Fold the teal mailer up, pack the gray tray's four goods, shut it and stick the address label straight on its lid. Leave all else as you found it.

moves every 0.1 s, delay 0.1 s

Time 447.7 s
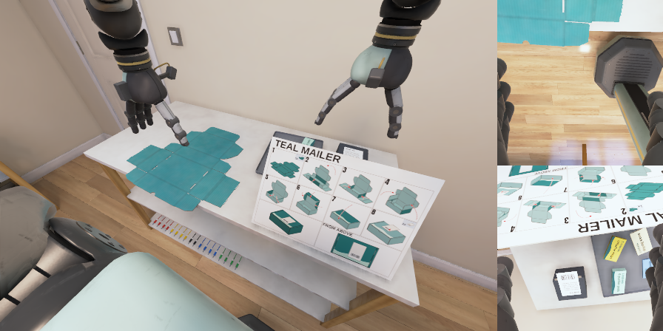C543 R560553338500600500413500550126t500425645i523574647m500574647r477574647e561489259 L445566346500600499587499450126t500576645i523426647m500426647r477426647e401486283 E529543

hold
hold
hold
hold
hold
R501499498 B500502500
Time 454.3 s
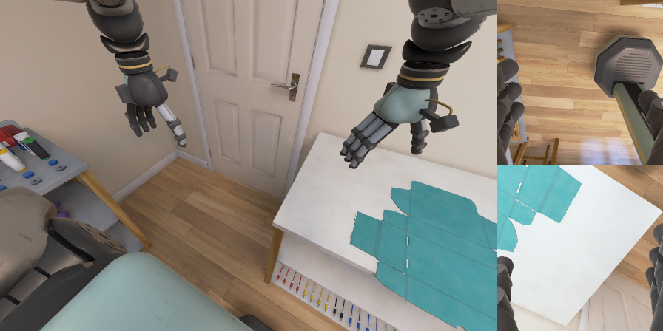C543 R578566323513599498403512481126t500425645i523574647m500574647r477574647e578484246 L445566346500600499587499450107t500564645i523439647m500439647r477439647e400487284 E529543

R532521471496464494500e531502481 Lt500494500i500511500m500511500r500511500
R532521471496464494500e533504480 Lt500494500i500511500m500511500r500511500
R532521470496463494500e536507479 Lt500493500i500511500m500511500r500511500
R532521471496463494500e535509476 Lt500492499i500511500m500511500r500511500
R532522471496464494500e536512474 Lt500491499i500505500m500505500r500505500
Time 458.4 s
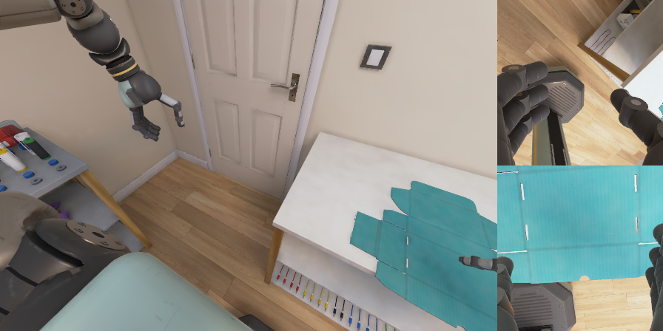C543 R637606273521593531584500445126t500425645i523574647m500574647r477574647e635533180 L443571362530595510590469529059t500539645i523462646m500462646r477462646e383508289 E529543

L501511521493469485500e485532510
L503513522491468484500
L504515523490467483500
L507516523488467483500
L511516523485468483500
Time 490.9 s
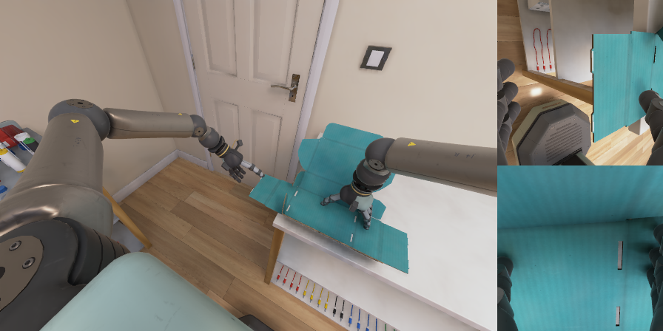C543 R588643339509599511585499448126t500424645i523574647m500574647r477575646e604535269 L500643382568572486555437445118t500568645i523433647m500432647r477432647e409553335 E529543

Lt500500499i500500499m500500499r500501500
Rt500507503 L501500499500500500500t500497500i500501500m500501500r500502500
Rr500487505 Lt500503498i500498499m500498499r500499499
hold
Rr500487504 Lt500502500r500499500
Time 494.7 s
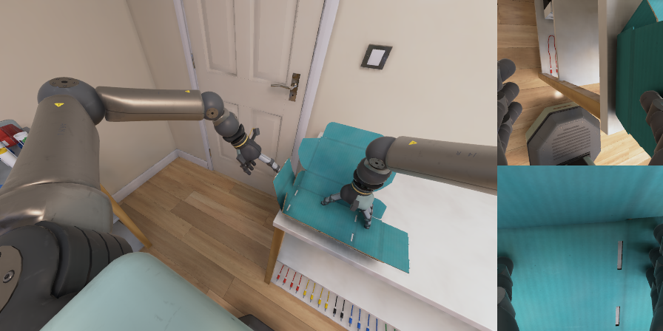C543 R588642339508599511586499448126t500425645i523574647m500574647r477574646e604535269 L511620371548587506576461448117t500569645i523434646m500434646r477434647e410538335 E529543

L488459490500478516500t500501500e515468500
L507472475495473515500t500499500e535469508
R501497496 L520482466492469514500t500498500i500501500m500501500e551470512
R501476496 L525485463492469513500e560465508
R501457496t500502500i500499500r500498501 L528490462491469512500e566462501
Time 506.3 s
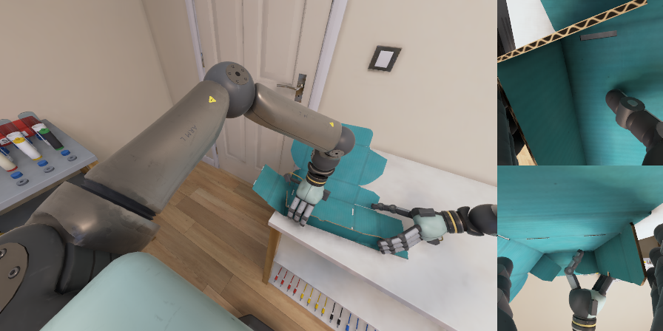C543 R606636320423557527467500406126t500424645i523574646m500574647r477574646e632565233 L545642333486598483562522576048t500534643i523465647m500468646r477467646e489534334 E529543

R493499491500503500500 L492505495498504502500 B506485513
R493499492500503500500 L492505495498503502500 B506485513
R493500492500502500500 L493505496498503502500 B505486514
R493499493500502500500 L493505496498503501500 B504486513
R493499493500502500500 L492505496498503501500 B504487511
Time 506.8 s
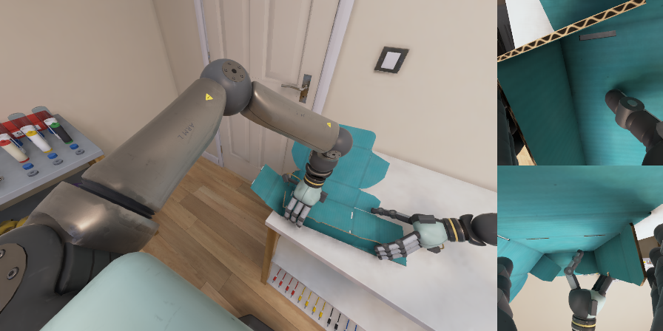C543 R603636316424558531462500407126t500424645i523574646m500574647r477574646e635568223 L543642332486598484565522573048t500533643i523465647m500468646r477467646e487533335 E529543

R494499494500502500500 L493505496498503502500 B504488510
R495500495500502500500 L494505496498503502500 B504490509
R496499496500502500500 L494505496 B504491509
R496499496 L495505497498502502500 B503493507
R496499497500501500500 L495505497498502502500 B502494505
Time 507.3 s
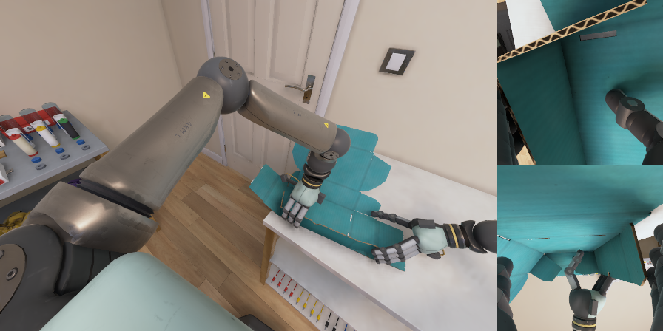C543 R601636313425558533459500409126t500424645i523574646m500574647r477574646e636569217 L541642332485598484568522570048t500533643i523465647m500468646r477467646e487532335 E529543

R497499497 B501496503
B501497502
hold
hold
hold
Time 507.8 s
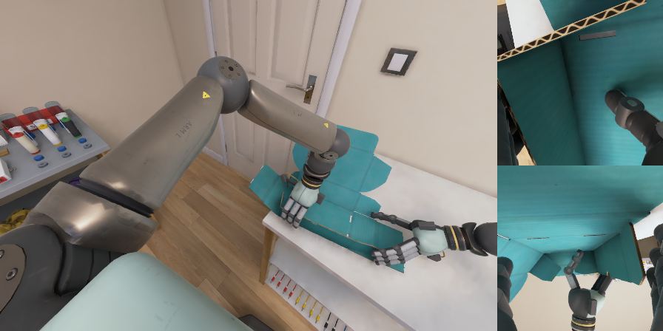C543 R600636313426557534458500409126t500424645i523574646m500574647r477574646e636570216 L541642332484598484568522570047t500533643i523465647m500468646r477467646e487532335 E529543

R517494489500499498500 L499501500500500500500
R535490481500497495500i500499500r500499500 L499502500
R539492491500490486500 L499504500
R533499507499483476500t500501500 L498505499
R529501517498480471500m500499500 L498507499
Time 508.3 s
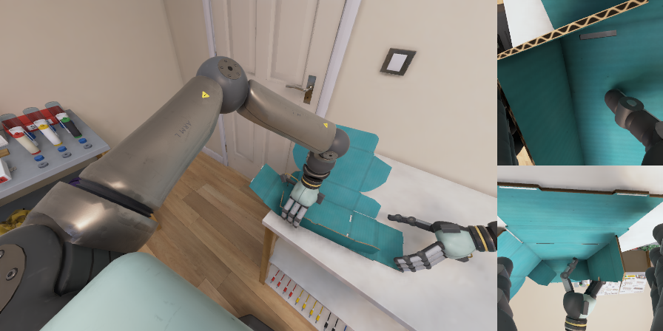C543 R616634310434571524472507404126t500425645i523573646m500574647r477573647e636559224 L541643333485598486568521571047t500532643i523465647m500468646r477467646e486532336 E529543

R528502518498480470500i500499500 L497508499
R526503519498479470500r500499500
R523504522498479470500t500501500
R517506530499480470500m500499500 L497507498
R509507535499481471500
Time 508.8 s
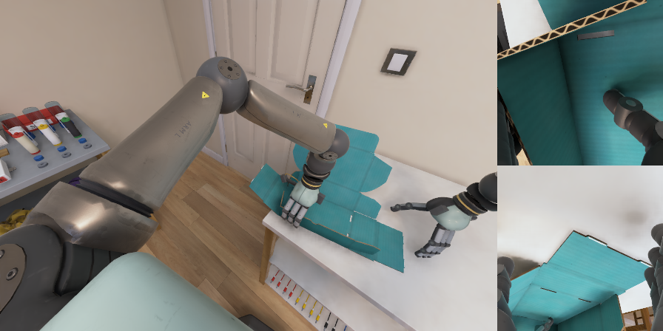C543 R630637321476597504514507401126t500426645i523572647m500572647r477572647e624546250 L542643332486598486568520571046t500531643i523464647m500468646r477467646e486532336 E529543

R489506535499485478500
R473505531500491486500
R478503517500496493500
hold
R499500500
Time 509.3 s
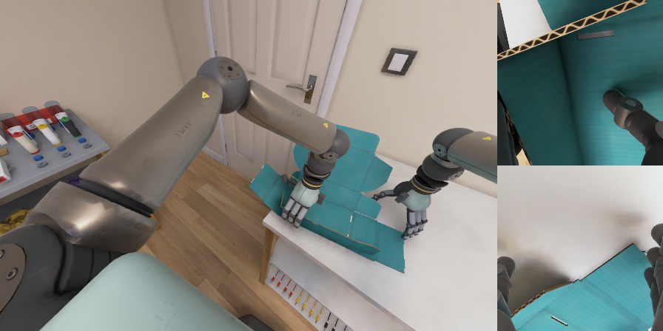C543 R625639332499600501530501405126t500427645i523572647m500572647r477572647e614545262 L542643332486598486568520571046t500531643i523464647m500468646r477467646e487532335 E529543

hold
R498500499
R494499492 L497510498
R491498484 L497512498
R490498480 L497512497
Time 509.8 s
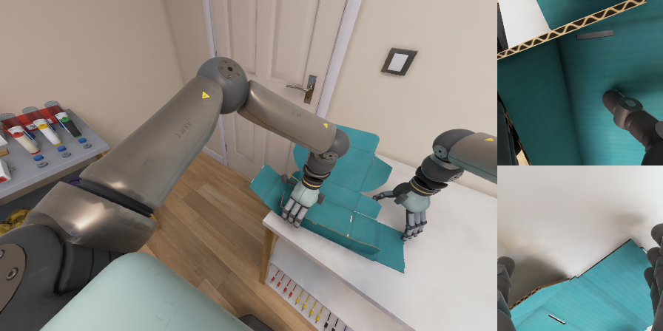C543 R623639329499600501530501405126t500427645i523572647m500572647r477572647e617544259 L542643332486598486568519571045t500530642i523463647m500468646r477467646e487533335 E529543

R489498480 L496512497
R488499481
R487499481
R488499480
R489499482
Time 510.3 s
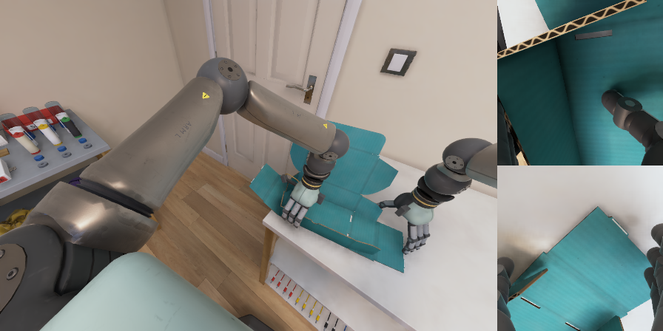C543 R616639319498600501529502404126t500426645i523572647m500572647r477572647e624542249 L542643333487598487568519571045t500530642i523463647m500467646r477467646e487533336 E529543

R493499489
hold
hold
R499500500
R497498499
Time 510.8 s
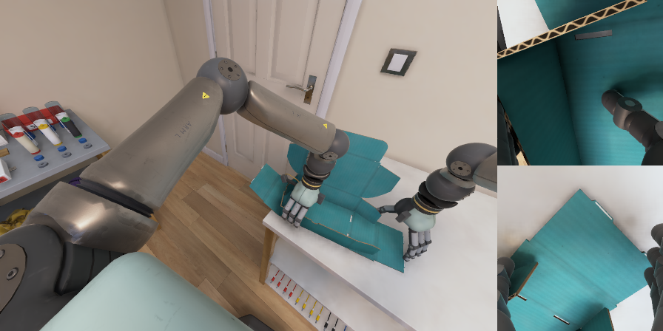C543 R615638316498600501530501404126t500426645i523572647m500572647r477572647e625542247 L542643333487598487568519571044t500530642i523463647m500467646r477467646e487533336 E529543

R484491497t500501501e498492501
R471484496e495484503
R462484501500500499500e489483511
R461490509e484489519
R465498519t500499500e480498526
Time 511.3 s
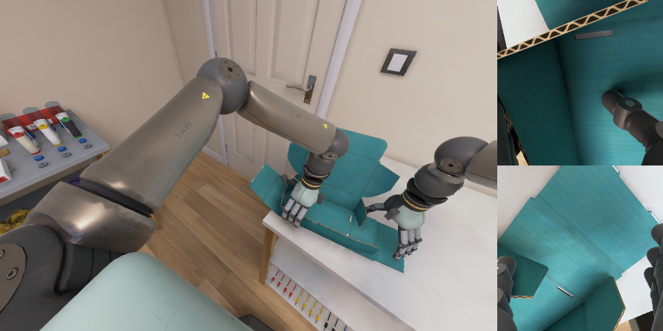C543 R600633317499600501529501404126t500428646i523572647m500572647r477572647e622536251 L542643333487598487568519571045t500530642i523463647m500467646r477467646e487533336 E529543

R470504526e478505529
R478510529t500498499e477509529
R487512524t500498499
R500501500
R519489473t500498499r500494503
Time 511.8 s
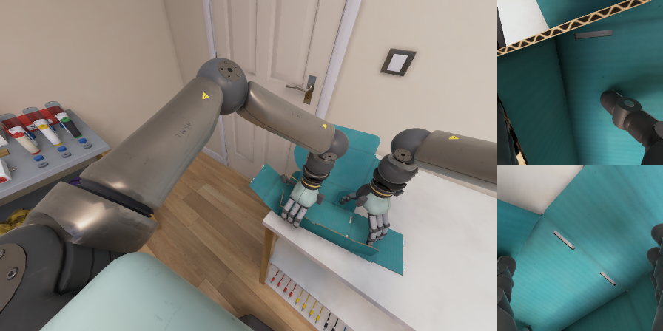C543 R592636326499600500530500405126t500427645i523572647m500572647r477574646e615538260 L542644332487598486568519571043t500528641i523463647m500467646r477467646e487533335 E529543

R536489464t500498499r500498501
R542498468t500500499i500499500m500499500r500498500
R534505464t500502501i500498501r500499501
R521506455t500507502i500496501m500497501r500497501
R510506449t500503500i500498500m500498500r500498500e521501458
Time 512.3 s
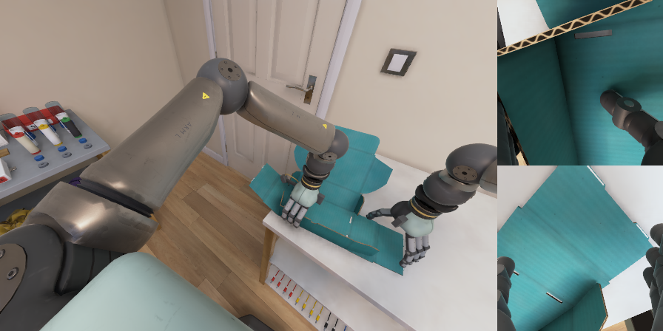C543 R609635305499600501530501404125t500427646i523570647m500570647r477571647e629537239 L542644333487598486568519571043t500528641i523463647m500467646r477467646e487533336 E529543

R502506445t500502501m500499500r500499500e518500457
R493507445t500498499r500502499
R485506449t500501499i500499499m500499499r500499499
R473507461t500502500i500499500m500499500r500499500
R464506479t500500499r500500499
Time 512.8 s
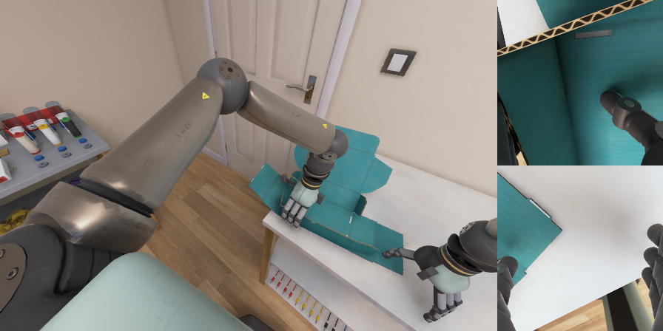C543 R603638279499600502529502404120t500430645i523568647m500568647r477569647e636539220 L542643333486598487568519571044t500528641i523463647m500467646r477467646e487533336 E529543

R470504504t500500499i500499500r500500499
R484501524t500503501i500497501m500498501r500498501
R498500532t500501500i500499500m500499500r500499500
R505500531i500501500r500499500e491497523
R504499531t500499499
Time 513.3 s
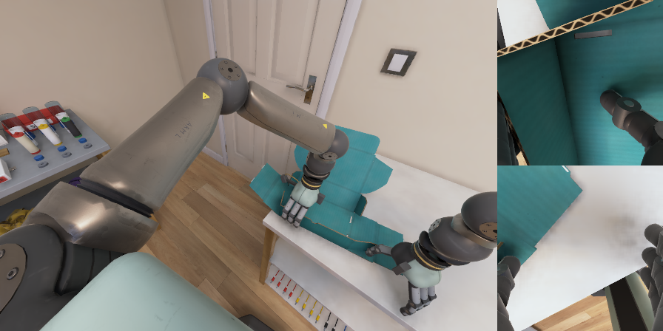C543 R596640288499600501530501404117t500432646i523567647m500567647r477568647e633539232 L542643333486598487568519571043t500528641i523463647m500467646r477467646e487533336 E529543

R499497529
R497498519t500498499
hold
Rt500498499
hold
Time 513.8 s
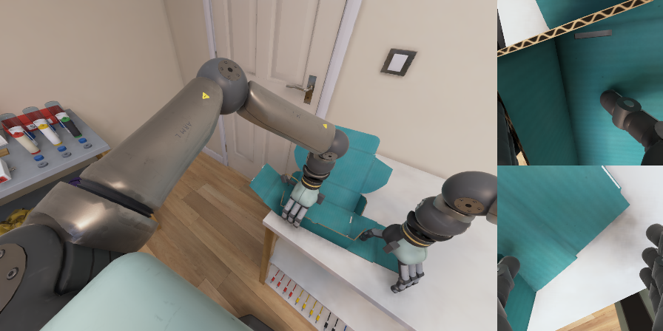C543 R596639296499600501529501404118t500431645i523568647m500567647r477567646e630538238 L542643333487598487568519571043t500528641i523463647m500467646r477467646e487533336 E529543

Rt500498500
Rt500498500
R500499501
hold
R500500501
R500500501
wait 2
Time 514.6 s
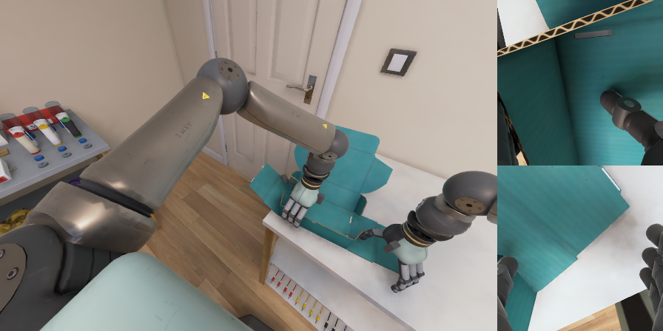C543 R596639297499600501529501404119t500430645i523568647m500567647r477567646e630538238 L542643333487598487568519571043t500528641i523463647m500467646r477467646e487533336 E529543

R485499510500502500500t500500499
R469499519t500501500
R460499519500501500500
R459499511
R462500501t500499500e485499521
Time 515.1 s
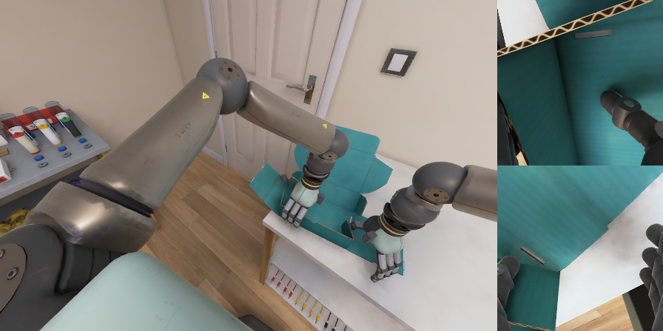C543 R581639303499600501527501404118t500431645i523568647m500567647r477567646e623539249 L542643333487598486568519571043t500528641i523463647m500467646r477467646e487533336 E529543

R471502493500500500500
R503500497
R534498502
R548499494
R546501482500501501500t500499500i500502500m500502500r500502500
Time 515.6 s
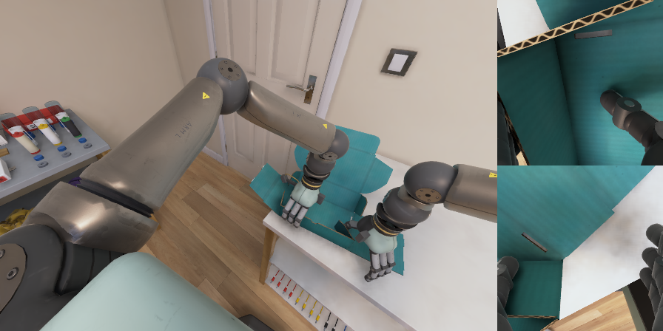C543 R587639301499600501527501404119t500430645i523568647m500567647r477567646e626538246 L542643333487598487568519571043t500528641i523463647m500467646r477467646e487533336 E529543

R539497486500506500500
R533493498500511500500
R529490510499514500500t500497500i500503500m500504500r500503500
R526490518499515501500t500499500i500501500m500501500r500501500e497495504
R520491525500515508500t500496500i500504500m500504500r500504500
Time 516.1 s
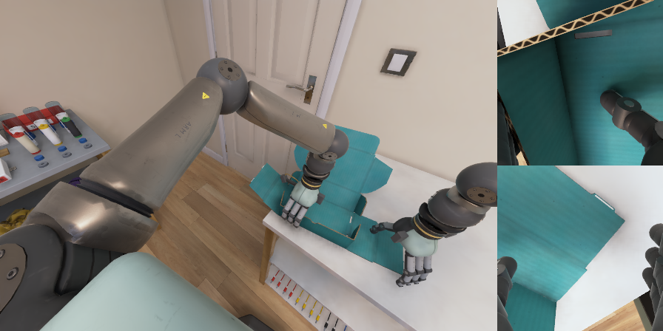C543 R605635302497600501507501400126t500427645i523572647m500572647r477571646e630537237 L542643333487598487568519571043t500528641i523463647m500467646r477467646e487533336 E529543

R515494528501515517500
R509499529502513527500i500502500
R502503527504509532500
R499505526505508533500
R499504527505508534500
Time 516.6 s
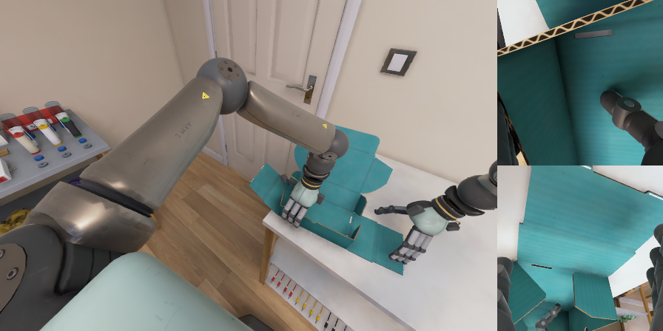C543 R608635317451587510485503401126t500424645i523574647m500574647r477574646e631548238 L542643333487598487568519571043t500528641i523463647m500467646r477467646e487533336 E529543

R498505527505509534500
R498505525505508532500
R499503515503505520500
hold
hold
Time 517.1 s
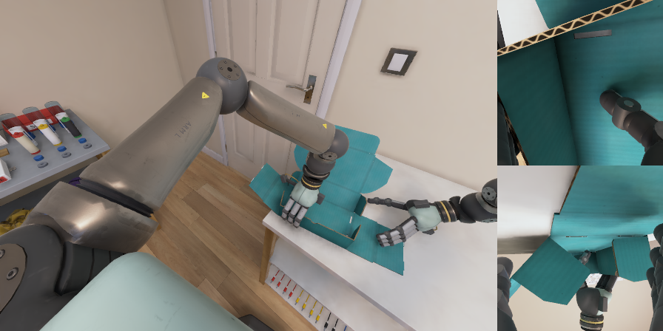C543 R608636326421558521474500403126t500424645i523574647m500574647r477574646e625561247 L542643333487598487568519571043t500528641i523463647m500467646r477467646e486533336 E529543

hold
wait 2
Rt500498499i500502499m500501499r500501499
Rt500491495i500509495m500509495r500509496
Rt500482488i500519489m500519489r500519489
Rt500477483i500524485m500525485r500523486
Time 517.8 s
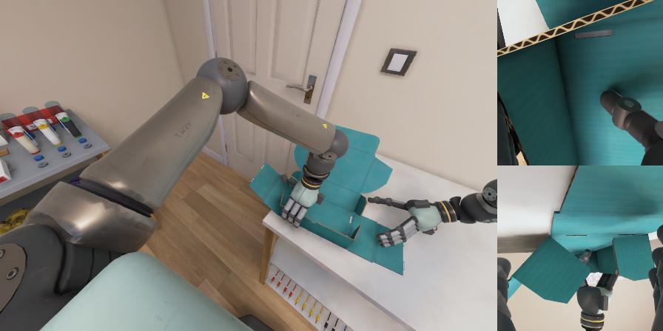C543 R608636326421558521474500404126t500418641i523582643m500582643r477582643e626561247 L542643333487598487568519571043t500528641i523463647m500467646r477467646e487533336 E529543

Rt500480484i500520486m500521486r500520486
hold
Rt500492493
hold
Ri500501499
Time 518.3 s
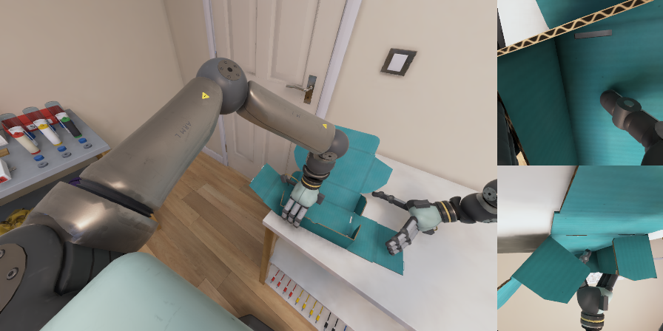C543 R608636326421558521474500404126t500398625i523601629m500602629r477601629e626561247 L542643333487598487568519571043t500528641i523463647m500467646r477467646e487533336 E529543

R495500502t500503503i500497502m500496502r500497502
R488500507t500502502i500499501m500499501r500499501
R482500510t500504504i500498502m500498501r500498502
R480500511t500502502i500497502m500499500r500497502
R481501509t500505504i500495502m500494503r500494503
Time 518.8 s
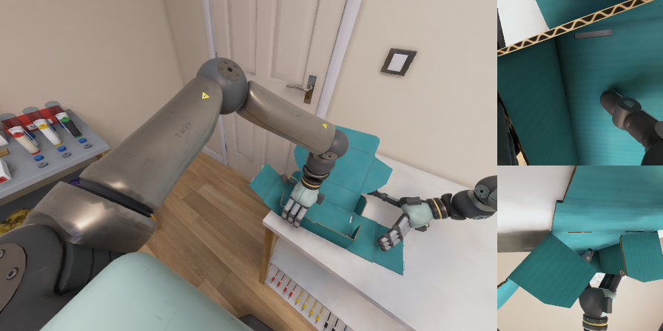C543 R602636330421558521474500404126t500401628i523599631m500599631r477599631e625563248 L542643333487598487568519571043t500528641i523463647m500467646r477467646e487533336 E529543

R481501508t500506505i500496502m500491505r500496502
R481500501i500495502m500495502r500495502
R482500489501502500500t500504504i500495503m500495503r500495503
R483500481t500501501i500499501m500501500r500499501
R484499478500502500500t500504503i500498502m500497502r500498502
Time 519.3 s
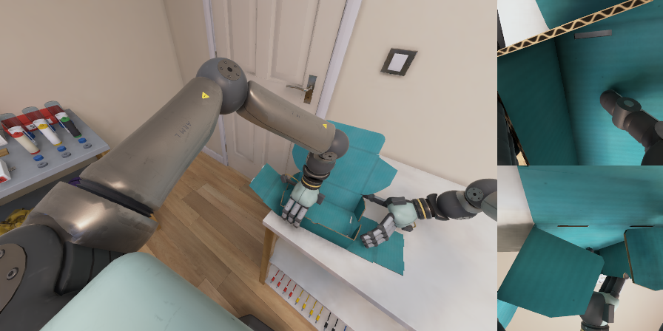C543 R592637328422558524471500404126t500406633i523592635m500592635r477592635e629567240 L542643333487598487568519571043t500528641i523463647m500467646r477467646e486533336 E529543

R484499482500505500500t500509506i500495503m500494504r500495503
R484501488500509500500t500506504i500496502m500495503r500496502
R484501495500513500500t500502501i500499500m500499500r500499500
R484501501499515500500m500502498
R487500504499513501500m500502499 L496505496497499502500t500508504r500499500
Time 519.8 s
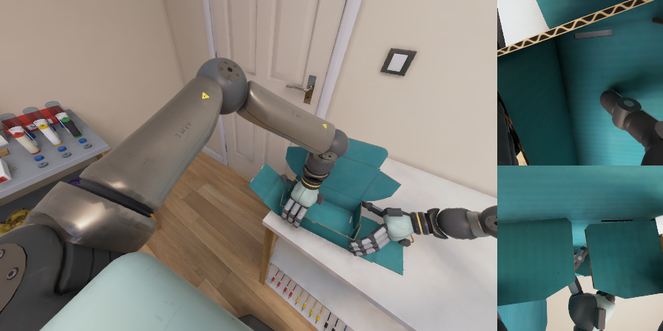C543 R585636323428558538453500412126t500407633i523589636m500588637r477591635e634574222 L542643333486598487568519571043t500528641i523463647m500467646r477467646e486533336 E529543

R493499503500506501500t500500501i500501499 L495493494497495502500t500509504i500501500m500498501r500497500
R496500502t500504503i500499501m500498501r500496503 L494482493497491501500t500509503m500497500
L495474495498490501500t500509501i500494500m500493500r500493500
L496468496499492500500t500503500i500498500m500497500r500498500
Rt500504503i500498501m500499501r500494504 L496463497500495500500t500505500i500496500m500495500r500495500
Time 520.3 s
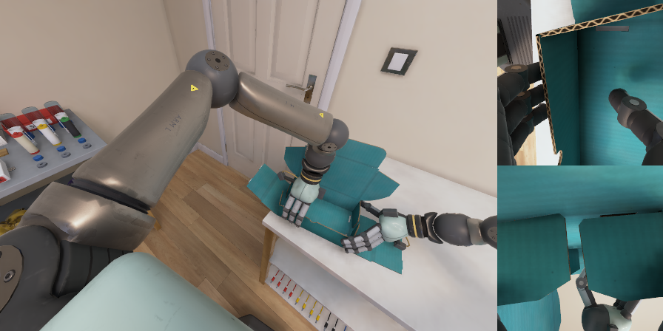C543 R583636324430557542449500414126t500408634i523589637m500588637r477592635e634575219 L540633330488598482557522579059t500539645i523462647m500462646r477462646e480528336 E529543

L496460499t500502500i500498500m500498500r500498500
Rr500495503 L496459499t500505500i500495500m500495500r500495500
L495460501500502500500t500503500i500497500m500498500r500498500e495475491
Rt500503502r500496502 L492461504501505499500t500506500i500495500m500495500r500495500e492472489
L485467510504512497500t500503500i500498500m500498500r500498500e483471490
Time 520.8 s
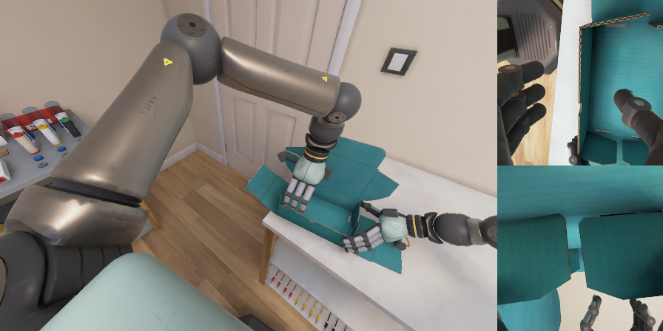C543 R583636324429557542449500414126t500408634i523587637m500588638r477591635e634576219 L538612331488598483558520579067t500543645i523458647m500458646r477458646e475514333 E529543

Ri500501500r500497502 L475477519508521493500t500505500i500495500m500495500r500495500e469474494
Rt500502501 L468486526511528491500t500502500i500498500m500498500r500498500
L465491528512531490500t500505500i500495500m500495500r500495500
Rt500501501 L465493528513532490500t500503500i500498500m500498500r500498500
Rt500502501 L466494527513532490500t500505500i500495500m500495500r500495500e440503501
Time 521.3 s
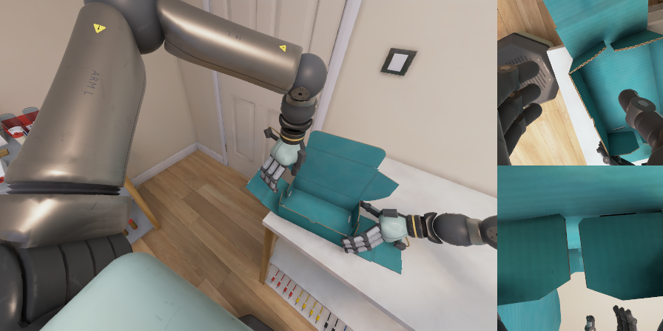C543 R583636324430557542449500414126t500408634i523588637m500588638r477591635e635576219 L523604345502600505591496542077t500548645i523453647m500453646r477453646e450504331 E529543

Rt500503502i500499500r500495503 L465497529512531489500t500507500i500493500m500493500r500493500e433519504
Rt500504503i500499501m500499501 L464502533510530489500i500494500m500494500r500494500e428535505
L465510537508528488500t500501500i500499500m500499500r500499500e431544502
L467517539506525488500t500502500i500499500m500499500r500499500e438550498
Ri500499500 L470522539505523488500t500500499i500501500m500501500r500501500e450549495
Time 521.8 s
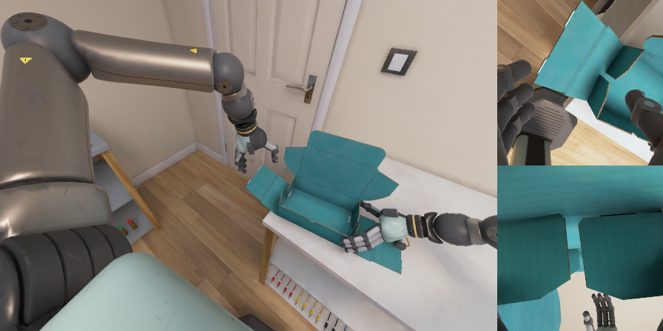C543 R583636324430557542449500414126t500408634i523588638m500588638r477591635e635576219 L506607364531594514595471487087t500553645i523448647m500448647r477448647e414523332 E529543

Rt500502501i500500499m500499500 L471524538504523487500t500501500e459546492
Rt500501501i500501499r500497502 L476528534503521487500t500499500i500501500m500501500r500501500e474537494
Rm500500499 L484536527502518487500i500501500m500501500r500501500
Rt500501500 L494543520500515487500t500499500i500499500
Rm500501500 L499549515499513488500t500496500i500501500m500502500r500502500
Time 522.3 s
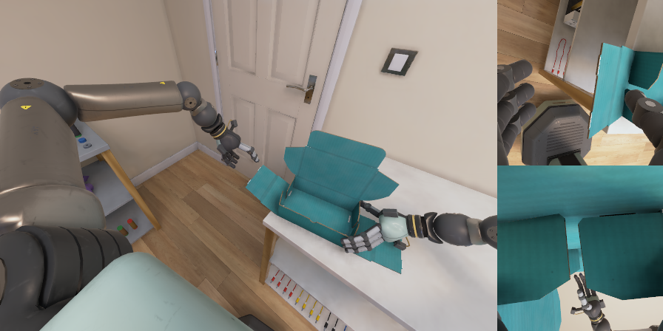C543 R583636324430557542449500414126t500407634i523588637m500587637r477591635e635576219 L496624381555583501575451455087t500553645i523448647m500449647r477449647e401542330 E529543

Rr500498502 L500540510499510491500t500499500
Rt500503502i500499500m500499501r500496502 L501518504500505495500t500498500
Rt500504503i500499501r500495503 Lt500494500i500503500m500504500r500504500
Rr500494504 Lt500501500i500500499m500501500r500501500
Lt500501500i500501500
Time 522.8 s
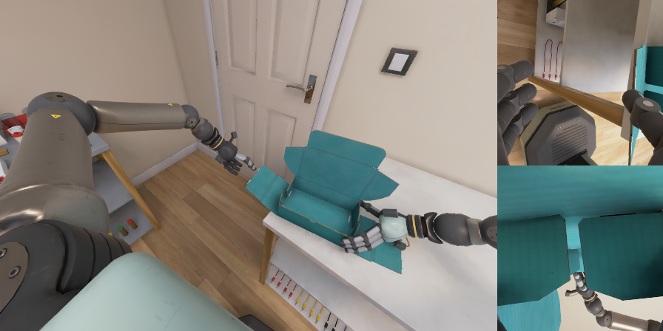C543 R583636324430557542449500414126t500408634i523588638m500587638r477591635e635576219 L496635384562578495565444449079t500549645i523450647m500452647r477452647e404547332 E529543

Rm500499501 Lm500499500r500499500
Ri500499500m500498501 L500502499m500499500r500499500
L499514500499500500500
Rm500499501 L500526501498500501500
Rt500502502i500501500 L508526496
Rm500501500 L517515489
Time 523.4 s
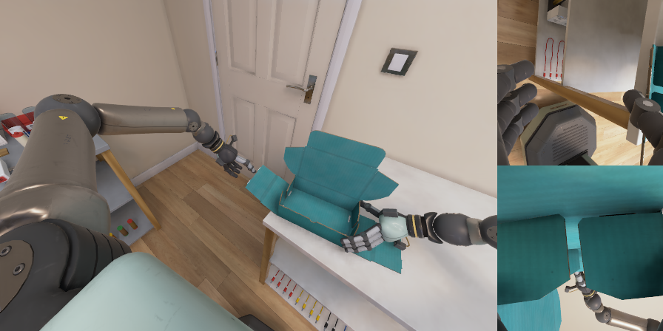C543 R583636324430557542449499414126t500408634i523586638m500587638r477591636e635575219 L496643384562578493566444450083t500551645i523450647m500451647r477451647e408550335 E529543

Rr500496503 L518499487
Rt500501500i500501499r500496502 L515484490501499501500
Rr500496502 L512477492e502488500
Rr500497502 L510477493500500500500t500499500i500502500m500501500r500501500
Ri500501499m500500499r500498501 L511478492499499497500t500496500m500502500r500502500
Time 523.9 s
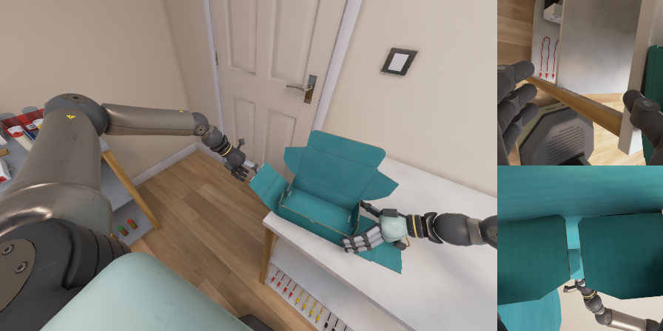C543 R583636324430557542449499414126t500408633i523588637m500588638r477590636e635575219 L504638379561579494567445450082t500551645i523450647m500451647r477451647e408546335 E529543

Rt500503502i500499500m500499500r500497502 L513480490499498495500t500495500i500502500m500503500r500503500
Rt500504503i500499501r500496503 L515481489499498495500t500494500i500502500m500503500r500503500
Rm500499501 L515483490499499495500t500495500i500502500m500503500r500503500
L509490493500499496500t500496500i500503500
Lt500497500m500502500r500502500
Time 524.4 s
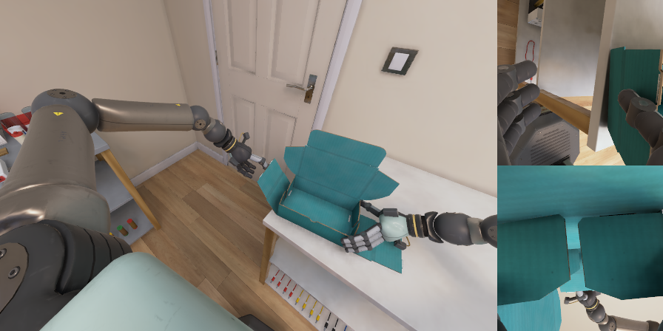C543 R583635324430557542449499414126t500409634i523588638m500587638r477591636e635575219 L512628374567574494563438453073t500545645i523453647m500454647r477454647e405546333 E529543

Rt500502501 Lt500504500i500501500m500499500r500499500
Rt500501500i500501499m500500499r500497501
Rt500499500m500501499r500498501 Li500499500
L500499499t500503500
Rt500502502i500499500m500500501r500497502
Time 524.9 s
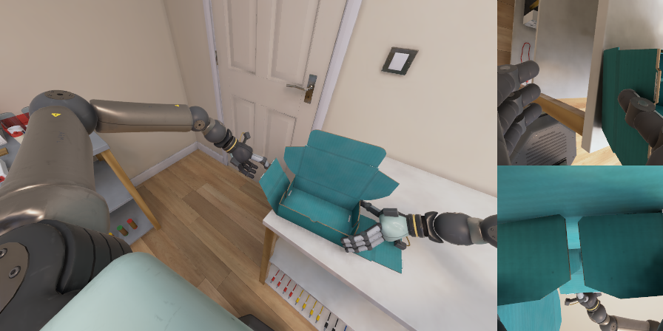C543 R583636324429557542449499414126t500407634i523588637m500587638r477590636e635575219 L512628374568573495563438453076t500547645i523454647m500454647r477454647e405546333 E529543

Rt500504503m500499501 L499499499t500502500
Rt500503501i500500501m500499500r500498501
Rt500501501i500501500m500500499 Lt500501500
Rm500501499
Lt500499500
R500500499t500501501 L503496497499500499500i500501500m500501500r500501500
R501500501t500501500i500501499 L508493495499499497500t500495500i500503500m500503500r500503500
R501500502m500501500r500499501 L514491491499499495500t500491500i500504500m500505500r500505500
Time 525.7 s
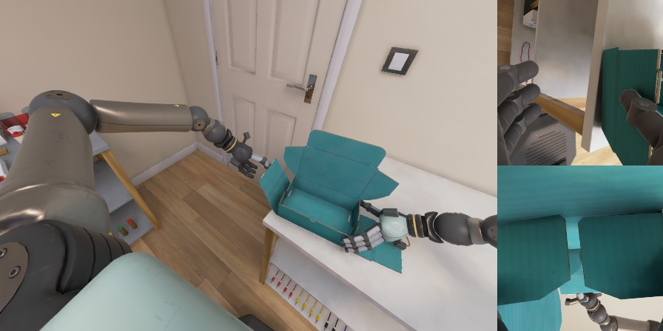C543 R583636324430557542449499414126t500407634i523588638m500588638r477590636e635575219 L513627373569572494562437454076t500548645i523454647m500454647r477454647e405546333 E529543

L519490488499499493500t500489499i500506500m500506500r500506500
Rt500501501r500498502 L523490485498498492500i500506500m500506500r500506500
Rt500504502i500499501m500498501r500495503 L526491483497498491500t500490499i500508500m500507500r500507500
Rt500505503i500498501m500497501 L528493482498498491500i500507500m500507500r500507500
Rr500494503 L529496481500498492500t500504501i500501500m500501500r500501500e509504506
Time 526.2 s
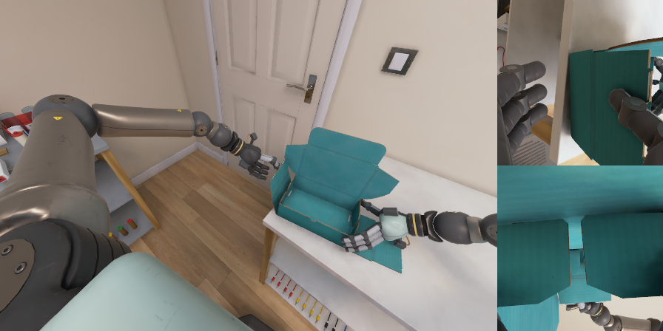C543 R584636325430557542449499414126t500408634i523589637m500588638r477591635e635575220 L525622366579562494554427458054t500534644i523463647m500463647r477463647e405550333 E529543

Rm500498501r500495503 L529501482502498494500t500509501i500497500m500497500r500497500
Rt500504503i500499501 L528506483505497496500t500512501
Ri500498501m500498502 L522509486506496498500t500508501i500499500m500499500r500499500
Rr500496503 L515508490506496500500t500510501i500497500m500497500r500497500
Rt500503502m500498501 L509508493506496502500
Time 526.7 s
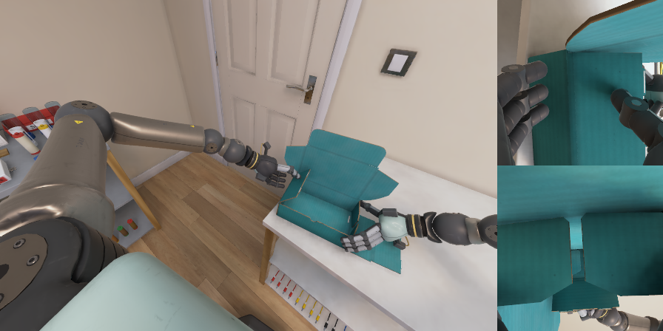C543 R584637325430557542448499414126t500410635i523586638m500587639r477589636e635576220 L538626358583555502551426457062t500541645i523462647m500462647r477462647e411554337 E529543

Rt500501501i500501500m500499500r500497502 L507509494507496504500t500510500i500494500m500494500r500494500
Rt500499500i500502499r500498501 L507511495509496506500t500508499
Ri500502499m500501500r500499501 L508513495512496508500r500496500
Ri500502499m500501500 L507511496511497508500
Rt500500499m500501499 Lt500501500r500499500
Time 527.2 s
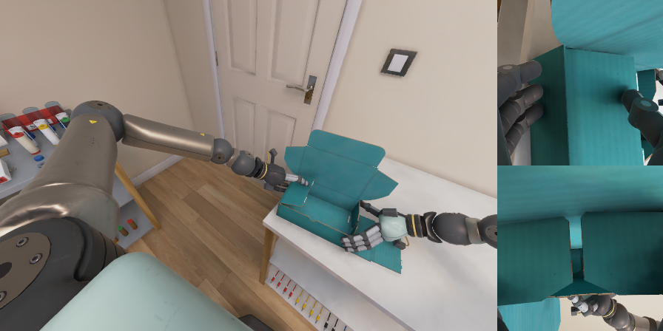C543 R584637325430557542448499414126t500408635i523587638m500587638r477590636e635576220 L542631356577561518560438449077t500551645i523456647m500456647r477455646e418554340 E529543

Rr500499501 Lt500496500i500502500m500502500r500502500
L500500500501500500500t500491500i500503500m500503500r500505500
Rm500501500
Rt500502502i500499500m500500501r500497502 Lt500492500i500503500m500503500
Rt500506504i500498501m500498502r500495503 Lt500493500r500505500
